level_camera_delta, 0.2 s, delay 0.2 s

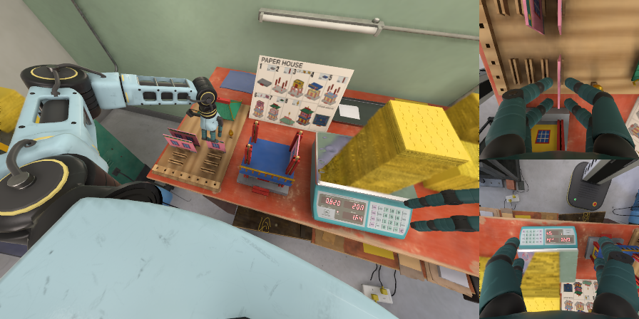R 360 275 39, 0 100 0, -98 0 22, 112, tips 19 -66 131, 19 66 131, -19 66 131, -19 -66 131. L -110 543 426, 0 100 0, 29 0 96, 16, tips 19 16 131, 19 -17 131, -19 -17 131, -19 16 131. Base. Head 25 60. Camera 1471, 0 87 50, 100 0 0

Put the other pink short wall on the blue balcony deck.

R500500500t500500500i500500500m500500500r500500500 L499519500500500500486t500493500i500506500m500505500r500493500 B500500500
